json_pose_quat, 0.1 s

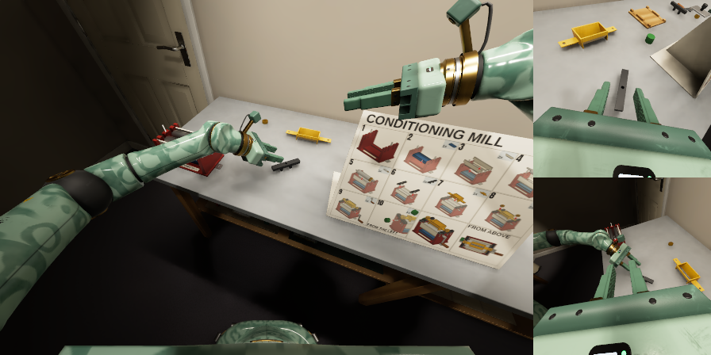R 511 -165 321, 42 80 -42, 88 -47 0, 24. L 619 -31 82, 32 -75 -58, -92 -39 -1, 42. Base. Head 0 50. Camera 178 0 486, 64 0 -77, 0 -100 0
{"right": {"position": [0.511, -0.165, 0.321], "rotation": [0.279, -0.721, -0.434, -0.462], "gripper": 0.024}, "left": {"position": [0.619, -0.031, 0.082], "rotation": [0.253, 0.738, -0.492, 0.385], "gripper": 0.042}, "base": [0.000, 0.000, 0.000], "head": [0.001, 0.872]}

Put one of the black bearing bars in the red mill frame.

{"right": {"position": [0.517, -0.229, 0.334], "rotation": [0.280, -0.720, -0.427, -0.471]}, "left": {"position": [0.620, -0.031, 0.080], "rotation": [0.252, 0.738, -0.493, 0.386]}, "head": [0.001, 0.871]}
